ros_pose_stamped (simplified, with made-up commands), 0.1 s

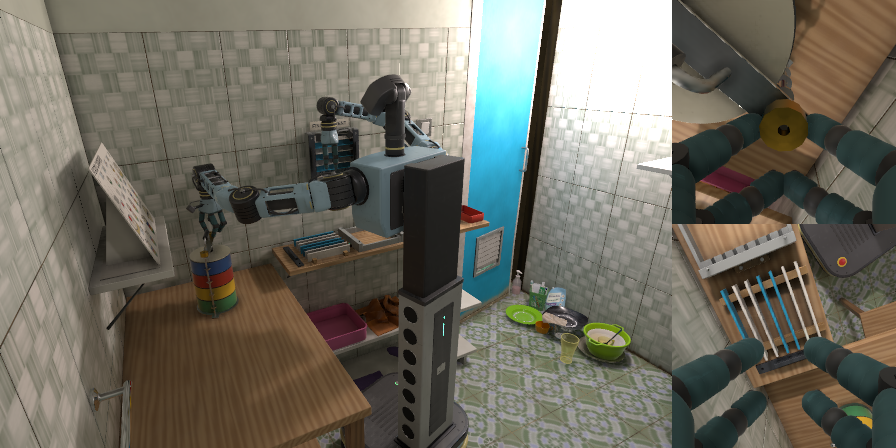R 404 -19 450, -1 0 -100, -80 60 1, 22, tips 19 -19 131, 19 19 131, -19 19 131, -19 -19 131. L 567 427 256, 0 0 -100, 98 18 0, 20, tips 19 18 130, 19 -18 131, -19 -5 126, -19 6 126. Base. Camera -806 987 817, 71 -60 -37, -66 -75 -5
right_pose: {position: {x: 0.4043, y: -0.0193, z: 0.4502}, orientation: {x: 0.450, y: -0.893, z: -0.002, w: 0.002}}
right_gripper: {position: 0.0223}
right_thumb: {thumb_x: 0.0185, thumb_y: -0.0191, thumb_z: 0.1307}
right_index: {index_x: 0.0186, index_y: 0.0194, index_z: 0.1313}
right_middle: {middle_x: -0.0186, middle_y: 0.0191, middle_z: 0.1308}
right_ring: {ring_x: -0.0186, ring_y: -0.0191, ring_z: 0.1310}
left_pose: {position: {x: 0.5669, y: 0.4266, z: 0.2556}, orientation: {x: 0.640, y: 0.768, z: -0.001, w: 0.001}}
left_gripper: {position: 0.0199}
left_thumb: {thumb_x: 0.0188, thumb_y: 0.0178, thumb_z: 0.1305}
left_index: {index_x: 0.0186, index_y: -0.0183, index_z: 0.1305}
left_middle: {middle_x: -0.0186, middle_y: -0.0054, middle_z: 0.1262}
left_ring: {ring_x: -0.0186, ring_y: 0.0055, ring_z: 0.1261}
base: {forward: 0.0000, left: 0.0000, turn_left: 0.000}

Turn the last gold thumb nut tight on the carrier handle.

right_pose: {position: {x: 0.4039, y: -0.0198, z: 0.4503}, orientation: {x: 0.450, y: -0.893, z: -0.002, w: 0.002}}
right_thumb: {thumb_x: 0.0185, thumb_y: -0.0199, thumb_z: 0.1308}
right_middle: {middle_x: -0.0186, middle_y: 0.0185, middle_z: 0.1308}
right_ring: {ring_x: -0.0186, ring_y: -0.0195, ring_z: 0.1310}
left_pose: {position: {x: 0.5681, y: 0.4263, z: 0.2565}, orientation: {x: 0.604, y: 0.797, z: -0.002, w: 0.001}}
left_gripper: {position: 0.0174}
left_thumb: {thumb_x: 0.0189, thumb_y: 0.0189, thumb_z: 0.1299}
left_index: {index_x: 0.0186, index_y: -0.0188, index_z: 0.1305}
left_middle: {middle_x: -0.0186, middle_y: -0.0064, middle_z: 0.1258}
left_ring: {ring_x: -0.0186, ring_y: 0.0061, ring_z: 0.1262}
